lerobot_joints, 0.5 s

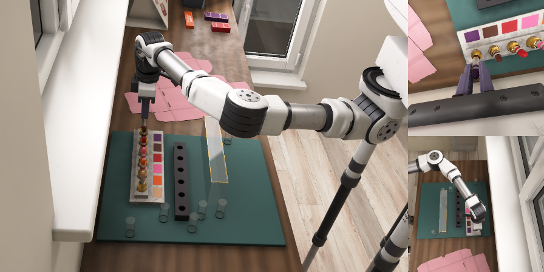R joints -18 97 95 79 83 87 119, 801 -217 921, 1 0 -100, -1 100 0, 13. Torso joints 637. Base. Camera 803 848 1723, -14 -76 -63, -99 7 13
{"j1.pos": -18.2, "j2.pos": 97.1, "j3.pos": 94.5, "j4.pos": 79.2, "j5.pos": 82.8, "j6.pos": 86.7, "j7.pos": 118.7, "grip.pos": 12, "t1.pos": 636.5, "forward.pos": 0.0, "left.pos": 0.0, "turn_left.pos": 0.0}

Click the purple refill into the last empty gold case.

{"j1.pos": -18.4, "j2.pos": 96.6, "j3.pos": 94.9, "j4.pos": 79.5, "j5.pos": 83.3, "j6.pos": 86.1, "j7.pos": 118.6, "grip.pos": 0, "t1.pos": 636.5, "forward.pos": 0.0, "left.pos": 0.0, "turn_left.pos": 0.0}
